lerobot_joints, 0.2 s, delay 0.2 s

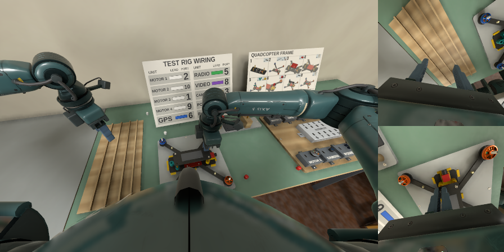R joints 83 29 -93 114 -98 87 -13, 374 -66 66, 0 0 -100, -99 -14 0, 5. L joints 119 67 -117 122 -82 84 16, 377 286 149, 1 0 -100, -58 -81 -1, 62. Torso joints 372. Base. Head 0 48. Camera 108 0 478, 67 0 -74, 0 -100 0
{"right_j1.pos": 83.5, "right_j2.pos": 29.0, "right_j3.pos": -93.0, "right_j4.pos": 113.7, "right_j5.pos": -97.7, "right_j6.pos": 86.7, "right_j7.pos": -12.7, "right_grip.pos": 5, "left_j1.pos": 118.5, "left_j2.pos": 67.2, "left_j3.pos": -116.9, "left_j4.pos": 122.1, "left_j5.pos": -81.7, "left_j6.pos": 84.0, "left_j7.pos": 16.1, "left_grip.pos": 56, "t1.pos": 372.2, "forward.pos": 0.0, "left.pos": 0.0, "turn_left.pos": 0.0, "pan.pos": 0.1, "tilt.pos": 47.9}

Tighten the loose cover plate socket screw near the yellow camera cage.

{"right_j1.pos": 80.7, "right_j2.pos": 29.1, "right_j3.pos": -90.0, "right_j4.pos": 113.7, "right_j5.pos": -99.2, "right_j6.pos": 89.1, "right_j7.pos": 44.2, "right_grip.pos": 0, "left_j1.pos": 118.6, "left_j2.pos": 67.2, "left_j3.pos": -116.9, "left_j4.pos": 122.1, "left_j5.pos": -81.7, "left_j6.pos": 84.0, "left_j7.pos": 16.1, "left_grip.pos": 56, "t1.pos": 372.2, "forward.pos": 0.0, "left.pos": 0.0, "turn_left.pos": 0.0, "pan.pos": 0.0, "tilt.pos": 47.9}
